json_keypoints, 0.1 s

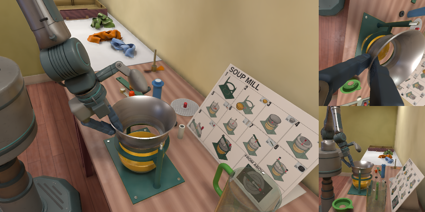R 205 -487 961, 37 -16 -91, 84 -37 40, 4. Camera -125 -855 1413, 66 45 -60, 61 -79 8
{"arm": {"points": [160.9, -467.5, 1070.8, 195.2, -482.5, 956.1, 215.4, -491.5, 965.9]}}

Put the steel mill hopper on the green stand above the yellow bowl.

{"arm": {"points": [160.8, -465.7, 1065.6, 198.2, -482.7, 952.4, 215.1, -490.3, 961.0]}}
